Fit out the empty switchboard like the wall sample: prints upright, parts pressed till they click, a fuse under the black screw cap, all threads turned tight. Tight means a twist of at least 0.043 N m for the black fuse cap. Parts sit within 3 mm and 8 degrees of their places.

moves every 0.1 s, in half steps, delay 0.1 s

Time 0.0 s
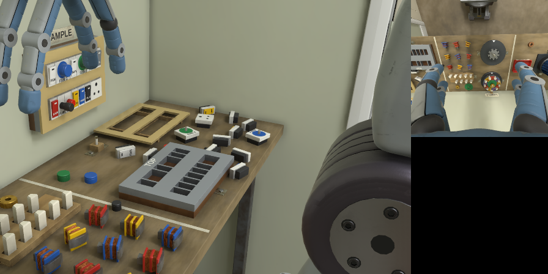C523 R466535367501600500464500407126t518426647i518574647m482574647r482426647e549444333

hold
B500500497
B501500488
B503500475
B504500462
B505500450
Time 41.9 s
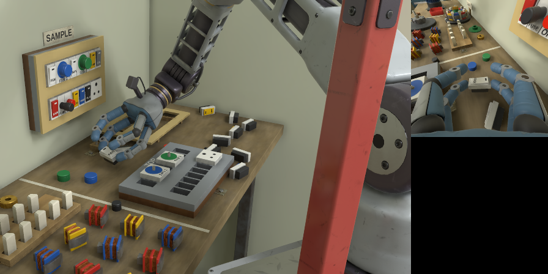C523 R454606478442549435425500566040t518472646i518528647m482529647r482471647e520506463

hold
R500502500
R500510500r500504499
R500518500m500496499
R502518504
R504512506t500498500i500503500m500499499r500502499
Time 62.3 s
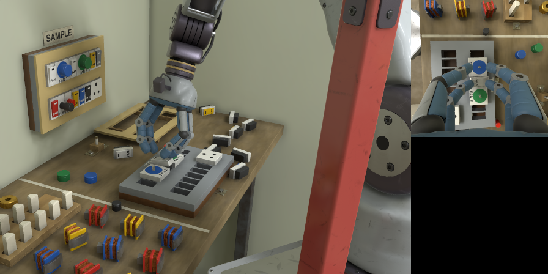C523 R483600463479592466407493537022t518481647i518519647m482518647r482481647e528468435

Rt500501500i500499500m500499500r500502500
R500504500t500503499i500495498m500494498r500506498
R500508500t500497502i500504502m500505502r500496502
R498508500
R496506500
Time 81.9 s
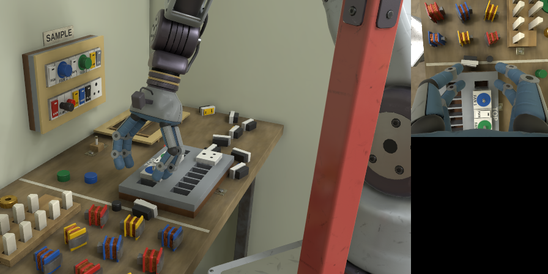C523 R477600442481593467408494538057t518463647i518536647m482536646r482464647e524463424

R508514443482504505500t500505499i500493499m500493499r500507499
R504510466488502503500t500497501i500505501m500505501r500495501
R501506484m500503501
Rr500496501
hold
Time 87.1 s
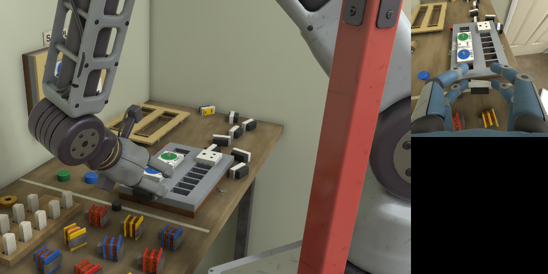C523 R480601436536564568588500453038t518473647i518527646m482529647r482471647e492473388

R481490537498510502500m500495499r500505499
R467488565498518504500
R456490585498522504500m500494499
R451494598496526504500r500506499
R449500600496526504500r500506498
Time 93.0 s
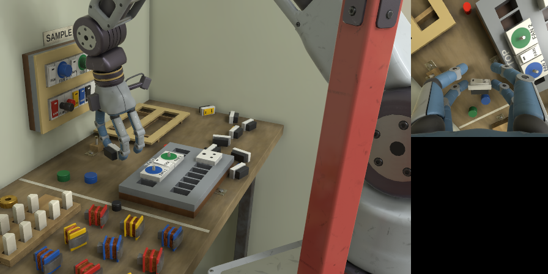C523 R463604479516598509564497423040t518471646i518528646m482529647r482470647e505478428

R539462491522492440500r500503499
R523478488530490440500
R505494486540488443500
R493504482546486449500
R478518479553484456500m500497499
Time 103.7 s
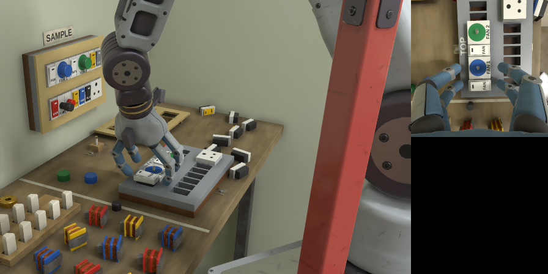C523 R479606455514593533593499463066t518459646i518541646m482541647r482459647e510465410

R502482498501500508500t500510500i500490500m500490500r500510500
R500482500501500508500t500511500i500489500m500489500r500511500
R502482500501500508500t500511500i500488500m500488500r500512500
R500484500501498508500t500511500i500488500m500488500r500512500
R500488500t500511500i500488500m500488500r500512500
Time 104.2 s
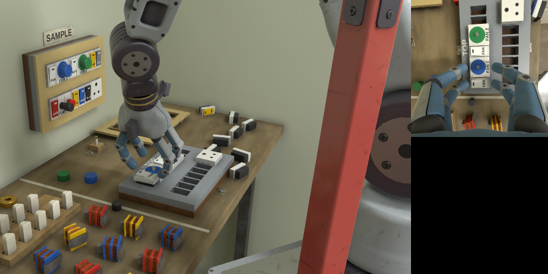C523 R480602454508594533593505463039t518473646i518528647m482529647r482472647e515461409

Rt500505499i500493498m500492498r500507498
Rt500517493i500475489m500475489r500525489
Rt500501500i500499500m500498500r500502500
Rt500504499i500494499m500494499r500506499
Rt500513494i500483492m500481491r500518491
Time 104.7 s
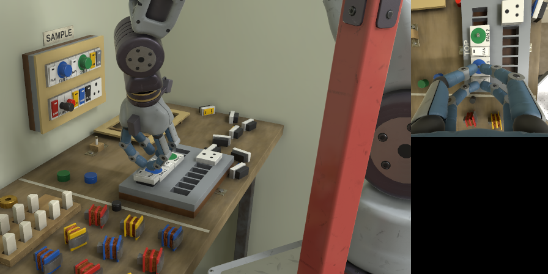C523 R480600454506594533593507464001t518490643i518507641m482507642r482493642e517460408

Rt500496502i500506503m500506503r500494503
hold
Rr500490504
R500502500
R500508500m500502500
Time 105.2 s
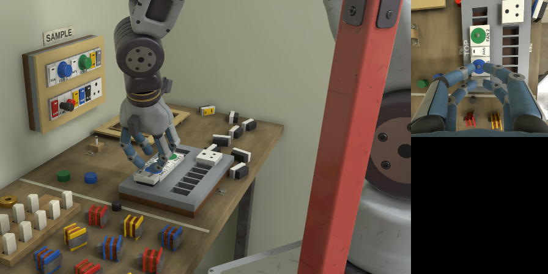C523 R480600454506594533593507464014t518484646i518515646m482515646r482486646e517460408

R500518500
R500524500
R500528502
R502534506
R503540508
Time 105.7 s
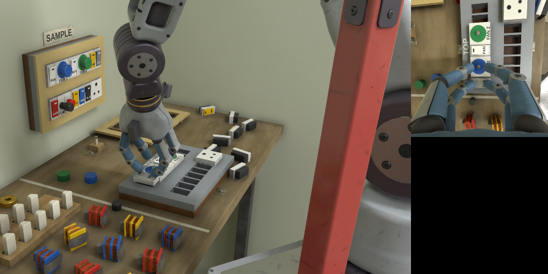C523 R479603454505594533593508464017t518483646i518516647m482516645r482484645e515462409

R502534506m500501502r500499502
R502532504r500498503
Rm500501504r500498504
R502532504502502496500m500501505r500498505
hold
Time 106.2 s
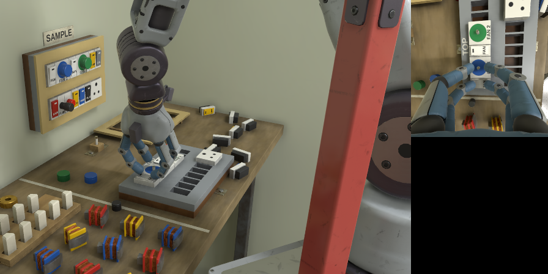C523 R480605455504595532593508464017t518483647i518516647m482516644r482484644e515462410

Rm500501505
R500530504m500502505r500497505
R500522502m500502505r500497505
R500508502m500503505
R502488506506504496500r500496504
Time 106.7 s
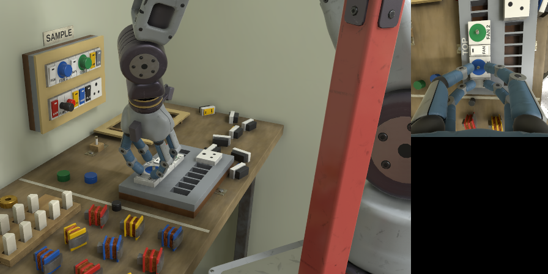C523 R480604455504595531593508463017t518483647i518516647m482515646r482485646e515462410

R509472513508510493500t500499500i500501500m500505503r500494503
R527470540511526487500t500495500i500505500m500507500r500493500
R545482569513544483500t500492500i500508500m500507497r500493497
R557498590515556479500t500490500i500511500m500509497r500492497
R561502596516560477500t500490500i500511500m500510498r500490498
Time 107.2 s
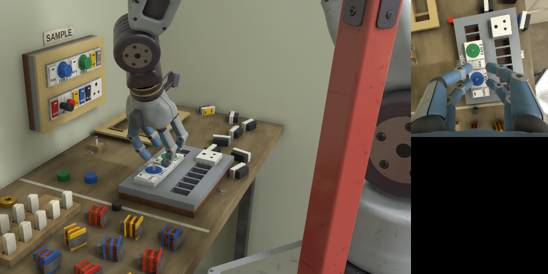C523 R485599463518592535585503448025t518479647i518520647m482522649r482478649e516462411

R563506600514562475500t500490500i500510500m500510499r500490499
R563504600512564475500t500494500i500507500
R561506602510566477500
R561506602510564477500r500499500
R562508604508562477500
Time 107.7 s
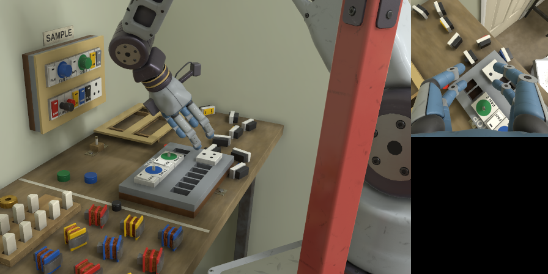C523 R502599488553581525545498410051t518466647i518533647m482533647r482466646e511476431

R560508604504562476500
R560508606502562478500
R560508604502562478500
R555506592501554482500
R548508583499548484500
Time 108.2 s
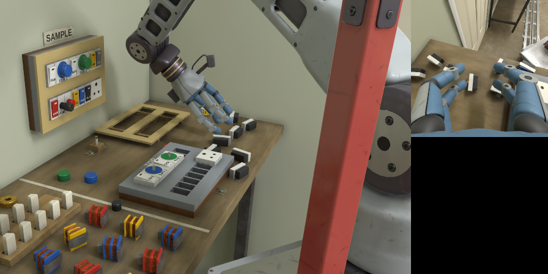C523 R517601514573567491489499401051t518466647i518534647m482534647r482466646e513502457

R541506571497540486500
R532512556497530488500
R521508535499518492500
R509504517500508496500
hold
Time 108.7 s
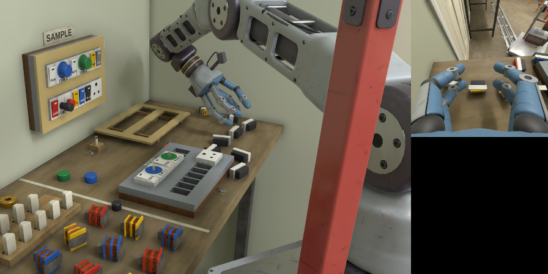C523 R526603530573559465457500410051t518466647i518534647m482534647r482466646e519532472

hold
R498518500
R500536500
R500544500
R500536500t500502500i500498500m500498500r500502500
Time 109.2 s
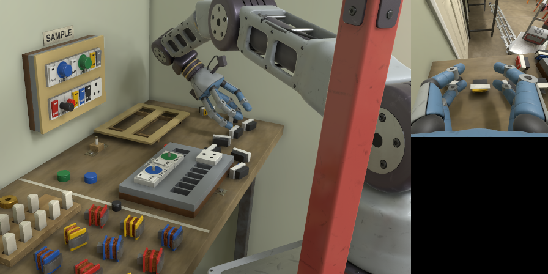C523 R527606530573559465456500410051t518466647i518534647m482534647r482466646e519537473

R500528500t500505500i500495500m500495500r500505500
R500518500
Rt500505499i500493499m500493499r500506499
Rt500515496i500478494m500478494r500522494
Rt500503499i500496499m500496499r500504499
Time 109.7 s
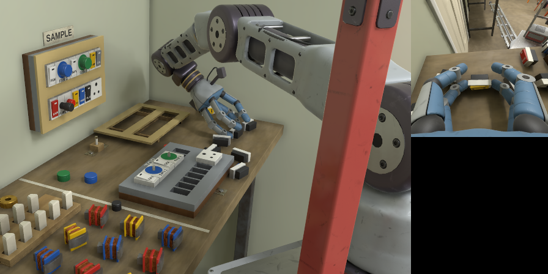C523 R527612530573559465456500410041t518471646i518529646m482529647r482470646e519542473

Rt500496501i500505501m500501500r500500501
R500498500i500511503
R500486500
R498470500500498502500
R494454502499496510500
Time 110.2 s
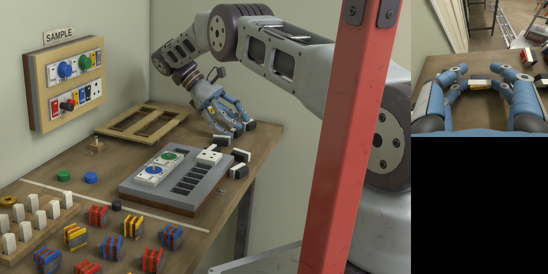C523 R527611530573559465456500410039t518472646i518527646m482530646r482470647e519541473

R490450505497494520500m500498500r500502499
R483466509499492538500
R473486512498488556500
R467498512503486564500m500498501r500502500
R465504513507486566500
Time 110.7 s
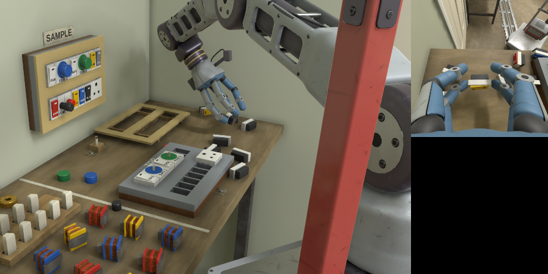C523 R523603532558575468464488407040t518472646i518528647m482530647r482471647e523524471

R461506511513490565500m500497500r500503500
R461506511519494565500
R457506509526498562500
R455510509532502558500m500497499
R454514507534506550500
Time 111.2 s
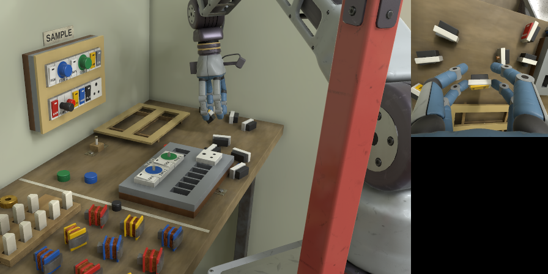C523 R511606535510598482482484403040t518472646i518528647m482529647r482471647e533502467

R462516507533508540500m500497499r500503499
R476518504524506524500
R488518503511504511500
R496514500r500504499
Rm500496499
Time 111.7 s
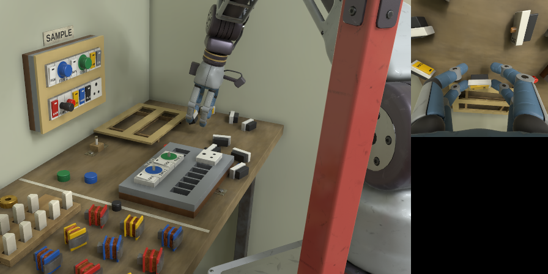C523 R502610537480598504480500402040t518472646i518528647m482529647r482471647e538492462

hold
hold
R502510500
R502518500
R504520500
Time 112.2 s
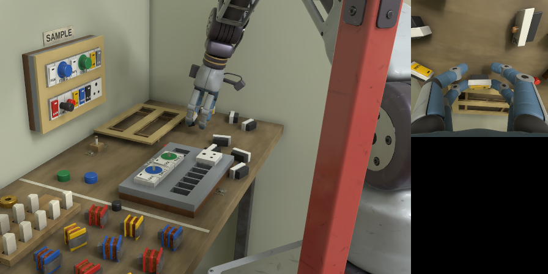C523 R502612537480598504480500402040t518472646i518528647m482529647r482471646e538492463

R506512498t500498500i500503500m500498499r500502500
R510508497t500494500i500506500m500502499r500498500
R510506497i500506500m500504499r500496500
R508502499m500504499r500496499
Rm500504500r500496500
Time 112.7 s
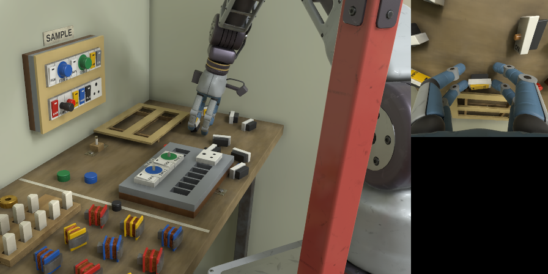C523 R504614536480598504480500402050t518467646i518533647m482531646r482469647e538494464

Rm500502501
R498500500500500496500
R494496500494500478500
R490490501491500459500
R488488501488500447500
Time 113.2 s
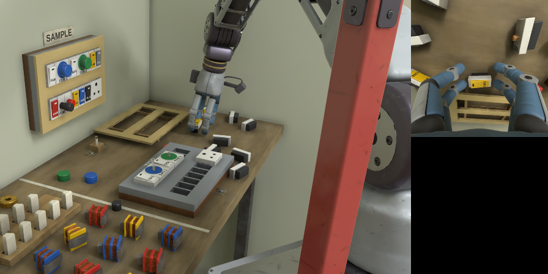C523 R504614536489599502480499402052t518466646i518534647m482534647r482466647e537494464

R490488503488500443500t500501500i500498500m500498500r500502500
R490494503488500443500t500505500i500495500m500495500r500505500
R490494503488500447500m500495500
R494498502491500465500t500504500i500495500m500495500r500505500
Rt500504500i500495500m500495500r500505500
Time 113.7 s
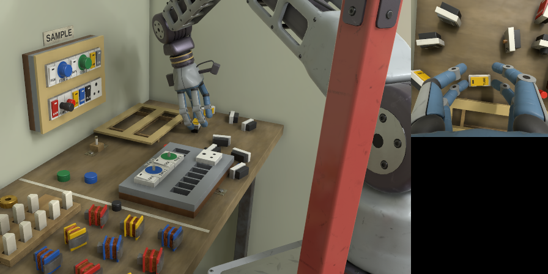C523 R503611537536593492480500402044t518470646i518530647m482530647r482470647e521510465

Rt500504500i500495500m500499500r500505500
R500498498i500495499m500494499r500506499
R500486498t500514495i500479492m500476492r500524492
R498474494502496500500t500526489i500463482m500459481r500540481
R494466472504480498500t500526488i500464480m500455477r500544477
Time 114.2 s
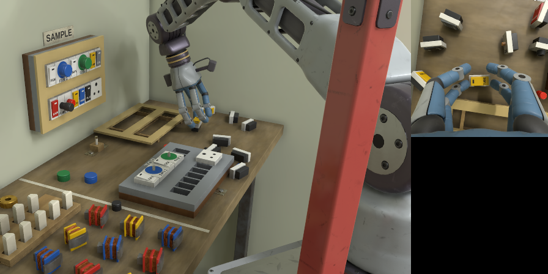C523 R503609536538592492480500402016t518482644i518514642m482528646r482473646e519513466

R488464443504460496500t500488505i500518507m500497500r500503500
R484468413506438496500i500523510m500496501r500503501
R478478395506424494500r500504501
R478482385504414494500m500494500r500506500
R478486385500412496500m500493499r500507499
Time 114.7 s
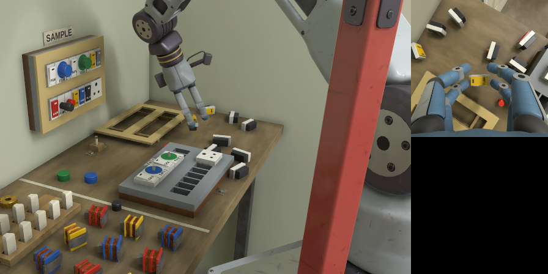C523 R499602518540590516528505404030t518476646i518522646m482529648r482471648e517489450

R478484385496410498500m500492498r500508498
R476486387492410499500m500491498r500509498
R479492399492418499500
R482498417492432499500m500490497r500510497
R488506451494458500500m500489497
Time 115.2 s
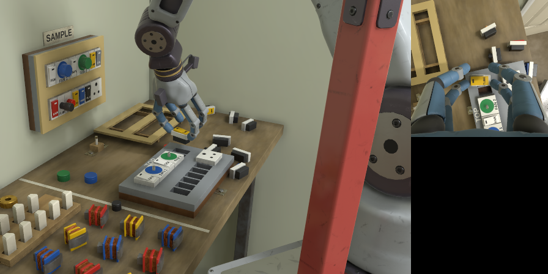C523 R493599491520591537587501451032t518476646i518524647m482528648r482472648e520468427

R497510480496484500500r500511497
R500510496m500488497r500512497
R500504498498500500500r500513497
Rm500487496
Rm500486496r500514496
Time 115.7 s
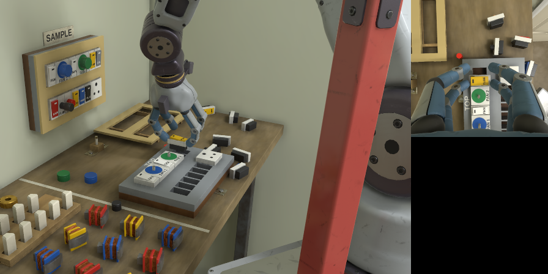C523 R492600486515592537593500463032t518476646i518524647m482528647r482472647e520465424

Rm500486496r500515496
Rm500485496
R500500498506500498500r500516496
R500500496512502495500m500484495r500517495
R497502492517502491500
R497502490523502488500m500483495r500518495
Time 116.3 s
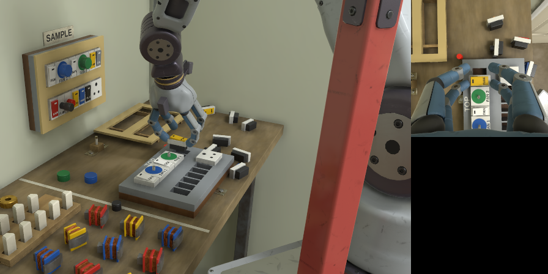C523 R492600486516590540593500463032t518476646i518524647m482528647r482472647e519466423

R495502488527500488500
R495502488527500488500m500482495r500519494
R495502492523500490500m500481495r500520494
R498500494516500493500
R500500498508500497500m500480494r500521494
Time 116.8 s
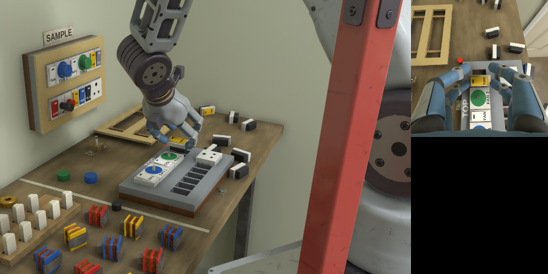C523 R491600484525577559593499462032t518476646i518524647m482528647r482472647e511469420

hold
Rm500479494r500522493
Rm500478494
Rm500478493r500523493
R500500500494500502500m500477493
R500500502488502505500r500524492
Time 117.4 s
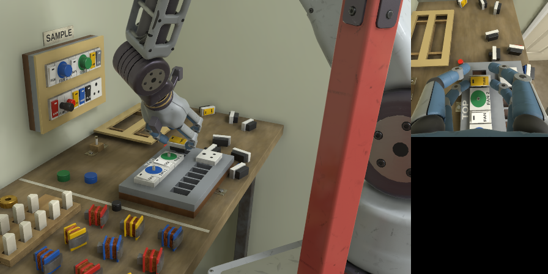C523 R491600484525575561593500462032t518476646i518524647m482528647r482472647e510469419

R500498504480502507500m500476493
R500500506474500508500m500476492r500525492
R500498506476500508500m500475492
R498500504484500507500r500526492
R500500500492500505500m500474492r500526491
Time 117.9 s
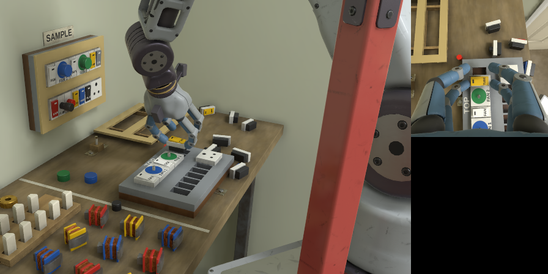C523 R491600485521586546592498461032t518476646i518524647m482528647r482473647e515467422

R500500500r500527491
Rm500473491
Rr500528491
R500502500m500472490
R500508502498500500500m500471490r500528490
R500516502496500500500r500529490
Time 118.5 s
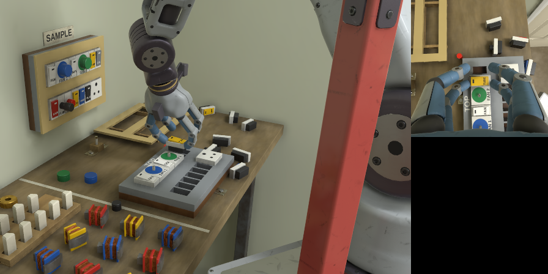C523 R491601485520587545592498462032t518476646i518524647m482528647r482473647e517467422

R502516502496500500500m500470490
R500510500m500470489r500530489
R500506500
R500506500m500469489
R500506500r500531488
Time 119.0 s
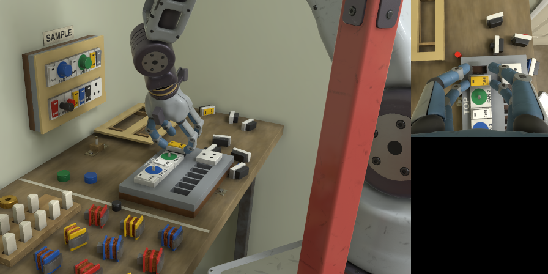C523 R491604485520588543592498462032t518476646i518524647m482528647r482473647e515468424

R500508500m500468488
Rr500532488
Rm500467488
Rm500467487
Rm500466487r500533487
hold
R502506502m500465486
R502510502r500534487
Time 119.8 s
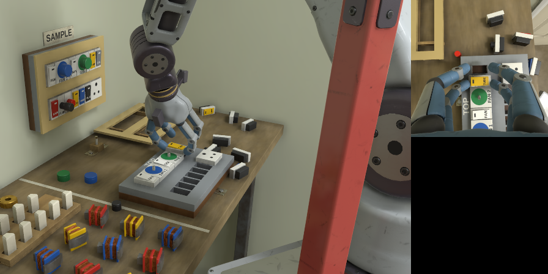C523 R491604485520588542592498462032t518476646i518524647m482528647r482473647e515469424

R502514502
R502514502m500464486r500535486
R502510502
Rm500463485
R502504502
R502500500t500497500i500503500m500465486r500534486
Rt500494500i500506500m500468487r500530487
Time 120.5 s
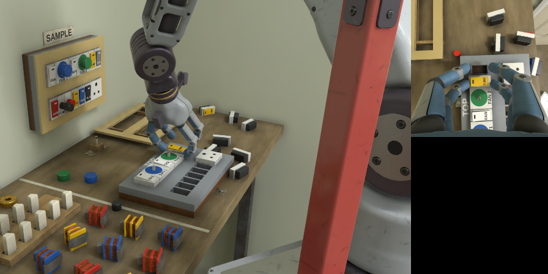C523 R491605485520588542592498462032t518476646i518524647m482527647r482473647e515469425

Rt500491500i500509500m500472488r500527489
Rt500490500i500511500m500477490r500522491
Rt500489500i500512500m500482492r500517493
Rm500485494r500515494
Rm500488495r500513495
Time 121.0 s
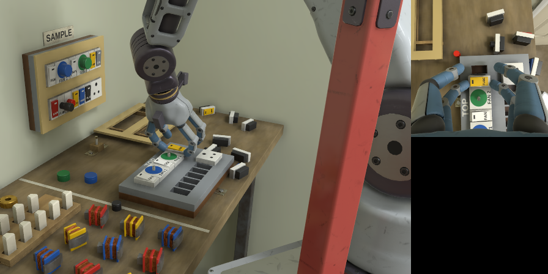C523 R492606485520588543592498462057t518463646i518536647m482527645r482472646e515469425

Rm500490496r500511496
Rm500493497r500509497
R498498500m500495498r500506498
Rm500497499r500504499
Rm500499500r500502500
Rm500501501r500499501
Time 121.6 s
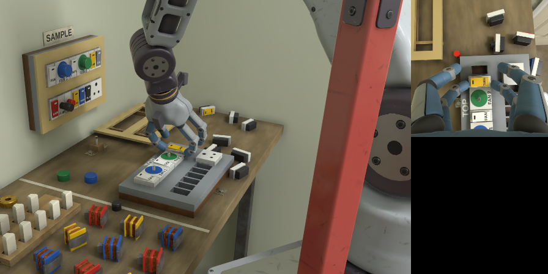C523 R491605485520588543592498462065t518459646i518541647m482530645r482471645e515469425

Rm500503501r500497501
Rm500505501r500495501
Rm500508501r500492501
Rm500509501r500491501
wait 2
Rr500498500
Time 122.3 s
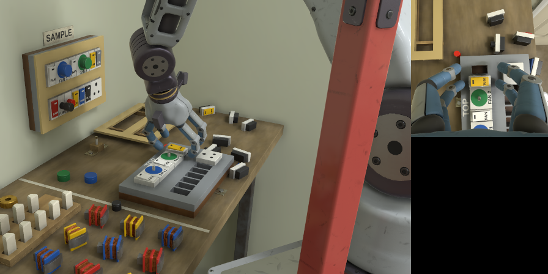C523 R491605485520588543592498462065t518459646i518541647m482539647r482461646e515469425

hold
hold
R504494502496500506500t500504500i500497500m500496500r500504500
R504486506491500511500t500507500i500493500m500493500r500507500
R507482508489498513500t500510500i500490500m500490500r500510500
R505482510491498515500t500511500i500489500m500489500r500511500
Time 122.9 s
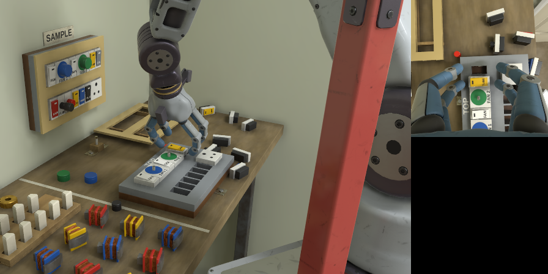C523 R492604485516591539592500462056t518464647i518537647m482536647r482464646e517468425

R507484508491498515500t500511500i500488500m500488500r500512500
R505484508491498513500t500511500i500488500m500488500r500512500
R502490506t500510500i500488500m500489500r500511500
Rt500510497i500486496m500486496r500514496
Rt500501500i500499500m500499500r500501500
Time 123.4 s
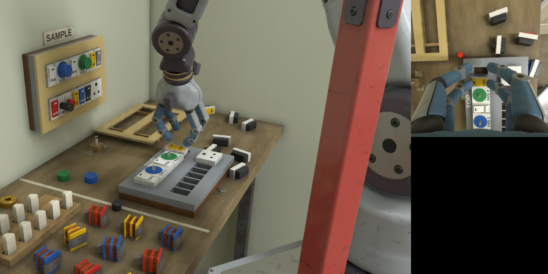C523 R493600487507594533593507463022t518481646i518519647m482519647r482481646e524464425

Rt500501501i500500501m500500501r500500501
Rt500509497i500487495m500487495r500512495
Rt500523489i500467482m500467482r500532483
Rt500502500i500497500m500497500r500502500
Rt500491504i500512506m500511505r500489505
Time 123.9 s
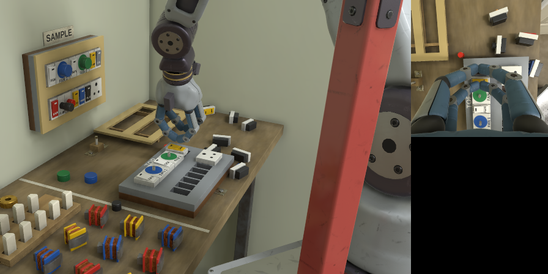C523 R493601487507594533593507463000t518493642i518504641m482505641r482494641e524464425

Rt500491504i500513506m500512505
Ri500508502
R500508500m500503501r500498501
R500516500i500501500
R500524502
